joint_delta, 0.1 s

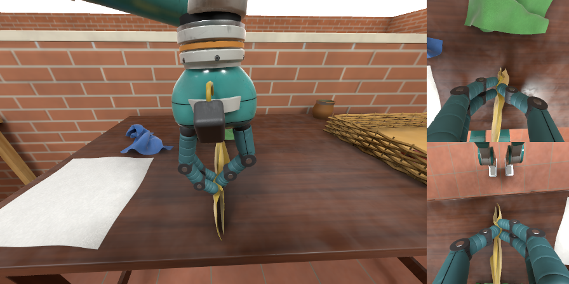R joints 92 34 -78 110 86 -87 4, 356 -6 111, 1 -5 -100, -1 100 -5, 0, tips 0 -5 143, 12 8 145, -12 8 145. L joints 96 22 -78 55 -87 82 -37, 562 -6 112, 0 -5 -100, 1 -100 5, 0, tips 0 7 143, 12 -8 145, -12 -8 145. Torso joints 478. Base. Head 0 29. Camera 199 0 259, 88 0 -48, 0 -100 0

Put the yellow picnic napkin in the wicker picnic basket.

R505459487464495490505500t500507497i500495497m500493497 L478532505534499478497500t500493497i500506498m500507497 B500500500
